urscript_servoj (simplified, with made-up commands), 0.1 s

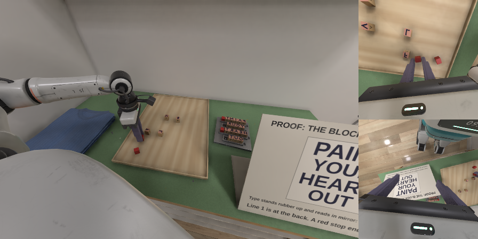R joints 155 31 -114 94 -36 101 -123, 343 -146 378, 0 0 -100, 0 100 0, 128. L joints 83 88 -88 123 -93 86 -15, 338 394 31, 1 0 -100, -76 -65 -1, 24. Torso joints 289. Base. Head 34 43. Camera 139 46 464, 61 41 -68, 56 -83 0
right: servoj([2.7074, 0.5331, -1.9871, 1.6372, -0.6224, 1.7708, -2.1511])
right: rq_move(0)
left: servoj([1.4470, 1.5406, -1.5281, 2.1534, -1.6254, 1.4947, -0.2541])
left: rq_move(206)
set_torso([0.289])
set_base([0.000, 0.000, 0.0000])
set_head([0.5907, 0.7426])

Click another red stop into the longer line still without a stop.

left: servoj([1.4456, 1.5381, -1.5287, 2.1534, -1.6268, 1.4923, -0.2518])
left: rq_move(255)
set_base([0.000, 0.000, -0.0005])
set_head([0.5879, 0.7420])
